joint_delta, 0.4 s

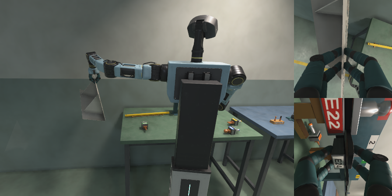R joints 32 7 -57 51 -78 -50 120, 677 -113 188, 99 -13 1, -1 -1 100, 35, tips 19 -26 130, 19 25 130, -19 25 131, -19 -26 131. L joints 81 94 -66 54 -89 82 -102, 371 754 408, 36 10 -93, 47 -88 8, 0, tips 18 8 129, 19 -5 130, -19 -6 130, -19 7 130. Torso joints 917. Base. Camera -892 198 697, 95 8 -31, 10 -99 3

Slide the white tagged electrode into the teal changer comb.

R526475495440488507532485t500532485i501455472m500454471r501547471 L500502499503502497501500t500484491i500523486m500524486r500468475 B500500500
